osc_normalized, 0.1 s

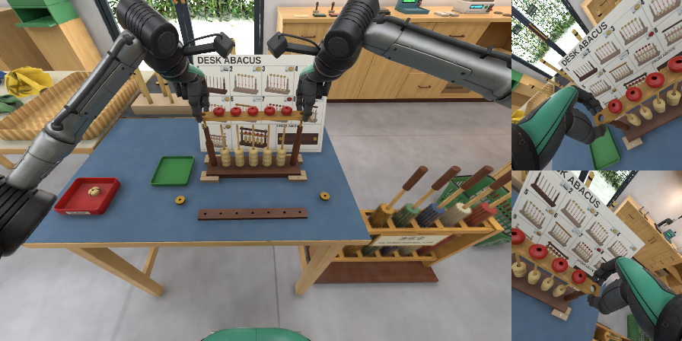R 601 -119 206, -1 -1 -100, 100 0 -1, 23, tips 14 28 124, 23 66 125, 6 66 125, -10 43 56, -22 42 51. L 599 138 206, -1 0 -100, -100 0 1, 23, tips 15 -27 124, 24 -65 126, 6 -65 125, -10 -43 56, -22 -42 51. Base. Camera 160 0 473, 67 0 -74, 0 -100 0

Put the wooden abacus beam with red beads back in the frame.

[0.002, -0.001, -0.015, 0.000, 0.000, 0.000, 0.82, 0.000, 0.000, 0.000, 0.000, 0.000, 0.000, 0.000, 0.000, 0.000, 0.000, 0.000, 0.000, 0.000, 0.000, 0.000, 0.001, 0.001, -0.014, 0.000, 0.000, 0.000, 0.82, 0.000, 0.000, 0.000, 0.000, 0.000, 0.000, 0.000, 0.000, 0.000, 0.000, 0.000, 0.000, 0.000, 0.000, 0.000, 0.000, 0.000, 0.000]
